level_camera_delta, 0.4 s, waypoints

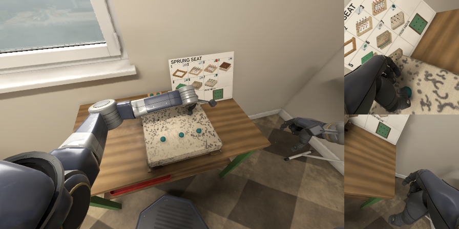R 464 446 253, -1 100 0, 13 0 99, 54, tips 15 0 124, 15 94 125, 6 44 75, -10 41 66, -21 39 59. L 107 520 473, 1 100 5, -29 5 -96, 18, tips 16 -24 106, 17 -71 108, 6 -44 74, -10 -40 66, -21 -39 60. Base. Head 11 50. Camera 611, 0 77 64, 100 0 0

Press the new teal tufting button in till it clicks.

R500500499500500500499t500500500i500500500m500500500r500500499l500500499 L499522499500500500500t500500501i500500500m500500500r500500500l500500500 B500500500
